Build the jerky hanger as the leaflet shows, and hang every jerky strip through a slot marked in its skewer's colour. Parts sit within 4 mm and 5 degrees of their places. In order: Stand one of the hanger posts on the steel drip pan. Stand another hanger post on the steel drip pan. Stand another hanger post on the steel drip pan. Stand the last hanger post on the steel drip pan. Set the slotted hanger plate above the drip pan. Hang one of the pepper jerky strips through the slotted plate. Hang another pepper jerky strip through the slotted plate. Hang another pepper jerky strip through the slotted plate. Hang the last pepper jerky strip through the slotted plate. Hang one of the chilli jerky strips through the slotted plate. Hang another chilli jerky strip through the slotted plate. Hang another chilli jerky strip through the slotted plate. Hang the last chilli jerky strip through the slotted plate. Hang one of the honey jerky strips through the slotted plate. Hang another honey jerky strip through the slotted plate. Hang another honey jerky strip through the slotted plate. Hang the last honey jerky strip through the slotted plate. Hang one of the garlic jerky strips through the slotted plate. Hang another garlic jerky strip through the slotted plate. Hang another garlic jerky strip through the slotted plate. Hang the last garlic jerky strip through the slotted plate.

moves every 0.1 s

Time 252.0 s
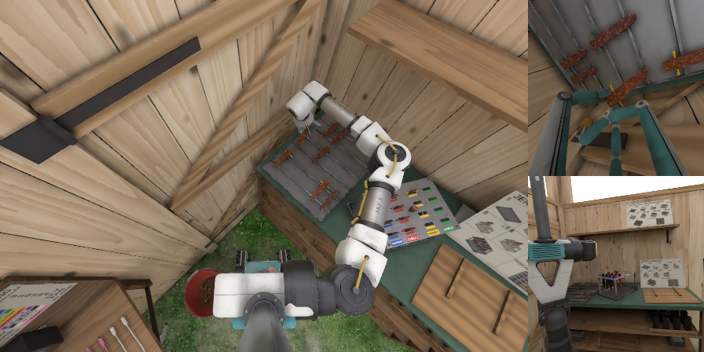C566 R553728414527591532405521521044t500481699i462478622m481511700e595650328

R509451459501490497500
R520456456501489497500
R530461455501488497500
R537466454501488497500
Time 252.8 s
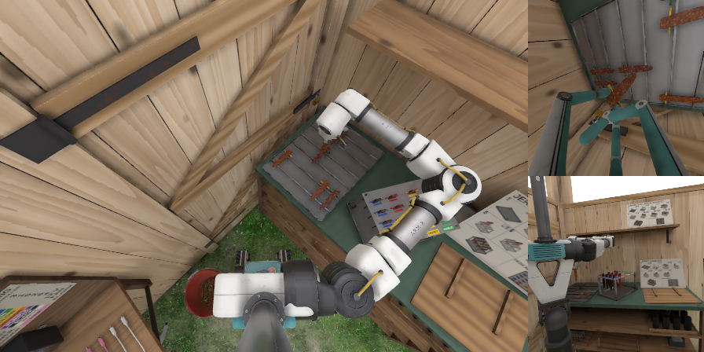C566 R572703387523587542404527497045t500481699i462478622m480511700e625640302

R543471454501488497500
R544472454501488497500
R543471454501488496500
R543472454501489496500
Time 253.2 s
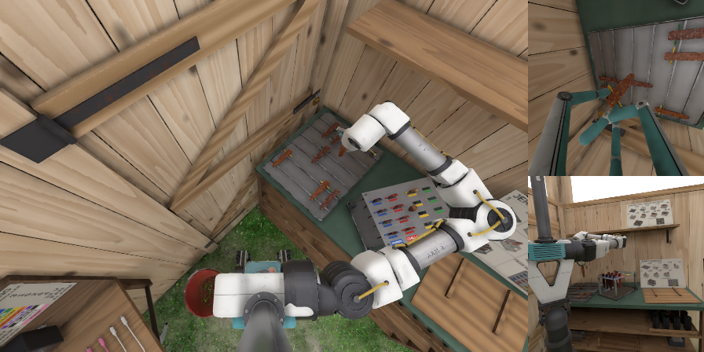C566 R587693372520586547406531484045t500481699i462478622m480511700e638643280

R543471454501489496500
R544472454501489497500
R544472454501489497500
R545475454501488496500
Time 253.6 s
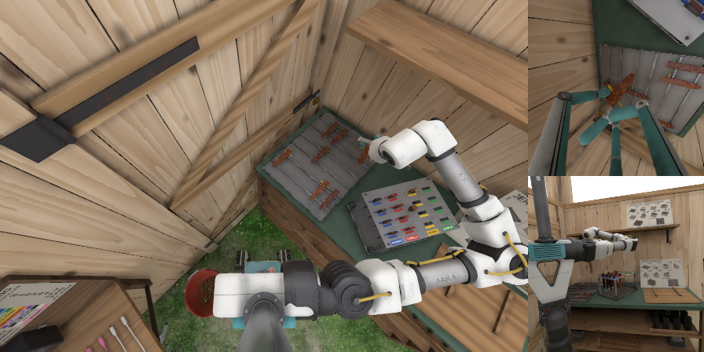C566 R602684358516584551410534472045t500481699i462478622m480511700e645649257

R545477453501488496500
R546481453501488496500e499535432
R547484452502488496500
R547489452502487496500
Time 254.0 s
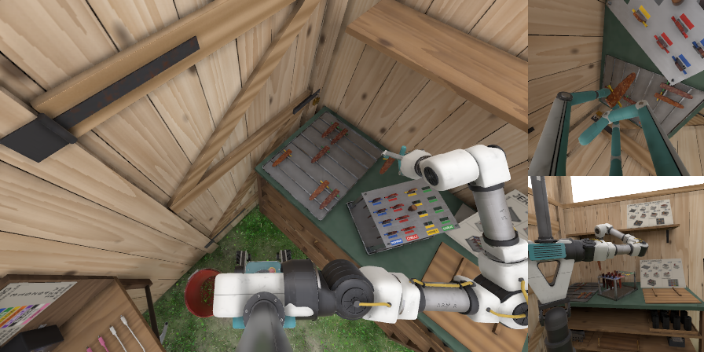C566 R617677343512583555417539460045t500481699i462478622m480511700e645659235

R548493451502487496500
R547496451501487496500e483536444
R547500452501487497500e481534451
R544504456501488497500e480532456
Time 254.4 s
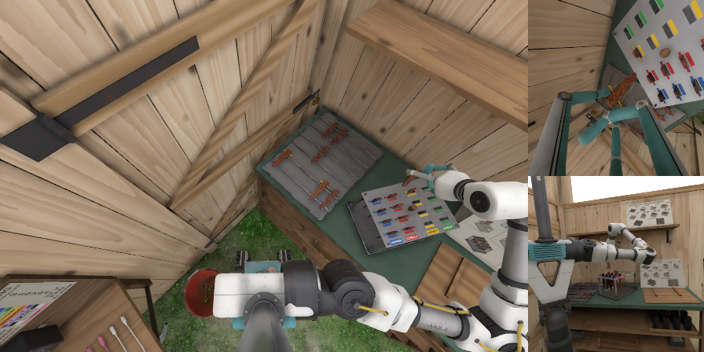C566 R633675328507581558425543449045t500481699i462478622m480511700e640671217

R539510461501490497500e480528462
R531514469501492497500e482523470
R521517478501494498500e485518478
R512516487e488515483
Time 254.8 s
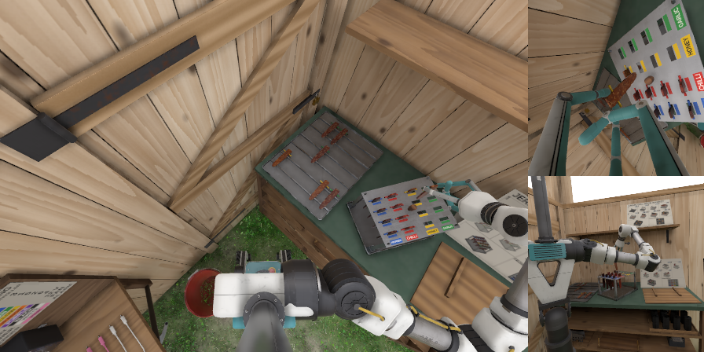C566 R645680317502580560432546442045t500481699i462478622m480511700e634679206

R505512493500498499500
R501507497
hold
R499501500
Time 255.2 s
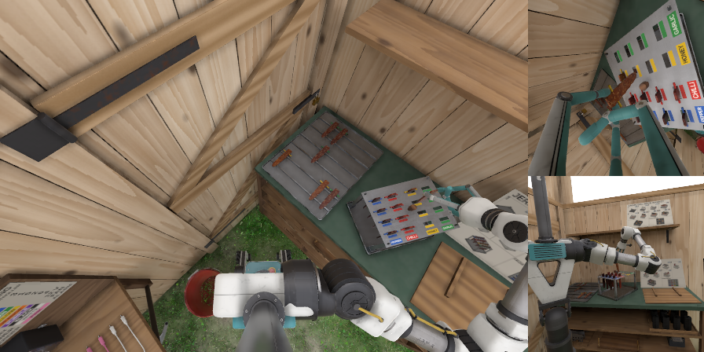C566 R646683315502580560434546441045t500481699i462478622m480511700e632682203

hold
hold
hold
hold
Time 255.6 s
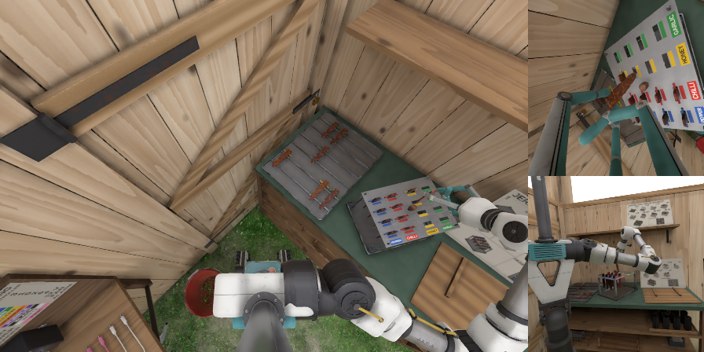C566 R646684315502580560434546441045t500481699i462478622m480511700e632682203

hold
R498499501
hold
hold
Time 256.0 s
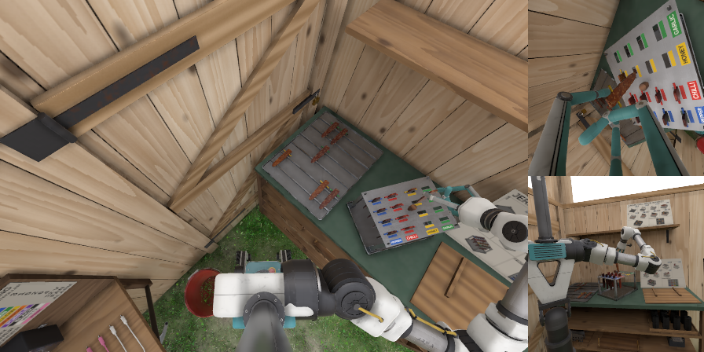C566 R646684315502580560434546441045t500481699i462478622m480511700e632682203

hold
hold
R499499501
R500500501500499500500
R500502501500498500500
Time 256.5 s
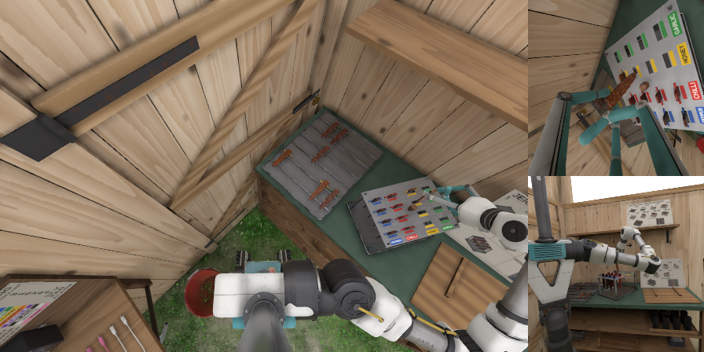C566 R646684315502580560434546441045t500481699i462478622m480511700e632682203

R501503500499497500500
R501503500499497500500
R500503501499497499500
R499505502
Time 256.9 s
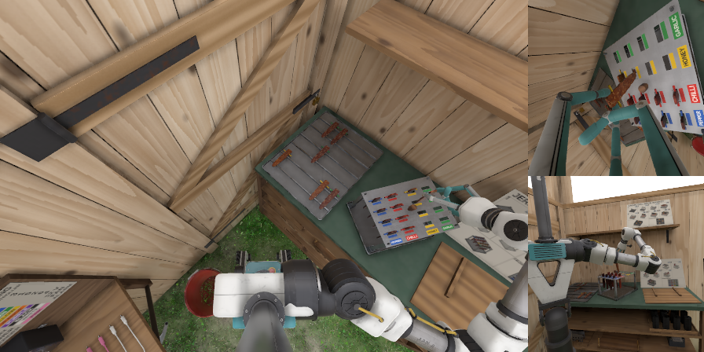C566 R647685315500580559436546438045t500481699i462478622m480511700e632682203

R498506503
R498508502
R498508501
hold
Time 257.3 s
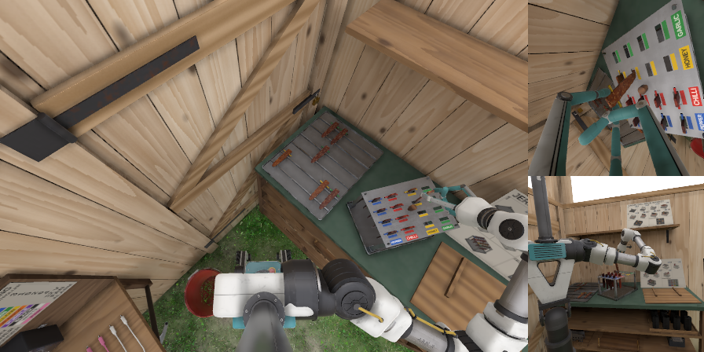C566 R647688316500581559437546437045t500481699i462478622m480511700e632682203

hold
hold
hold
R502507501499500501500e500504503
